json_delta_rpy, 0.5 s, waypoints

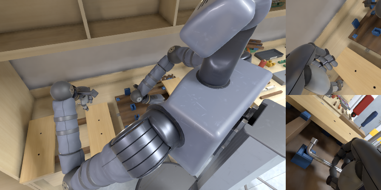R 375 -218 799, -12 -27 -96, -39 -87 30, 0, tips 18 37 106, 18 57 109, 7 45 62, -10 43 56, -22 42 51. L 485 185 1031, 0 0 -100, -71 71 0, 31, tips 15 -24 125, 21 -70 125, 4 -70 125, -12 -70 122, -27 -72 109. Base. Camera -57 337 1624, 50 -47 -72, -68 -73 1

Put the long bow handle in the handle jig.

{"right": {"position": {"x": -0.7, "y": -1.0, "z": -8.1}, "rotation": {"roll": 1.2, "pitch": -0.1, "yaw": 0.2}, "thumb": {"thumb_x": 1.2, "thumb_y": 2.8, "thumb_z": -1.9}, "index": {"index_x": 0.6, "index_y": -3.8, "index_z": -2.6}, "ring": {"ring_x": -0.2, "ring_y": -0.5, "ring_z": -0.4}, "little": {"little_x": 0.6, "little_y": -0.8, "little_z": 0.6}}, "left": {"position": {"x": -0.1, "y": 0.0, "z": 0.0}, "thumb": {"thumb_x": 0.1, "thumb_y": -0.1, "thumb_z": 0.0}, "middle": {"middle_x": 0.0, "middle_y": 0.1, "middle_z": 0.0}, "ring": {"ring_x": 0.0, "ring_y": 0.1, "ring_z": 0.0}, "little": {"little_x": 0.0, "little_y": 0.5, "little_z": 0.0}}}
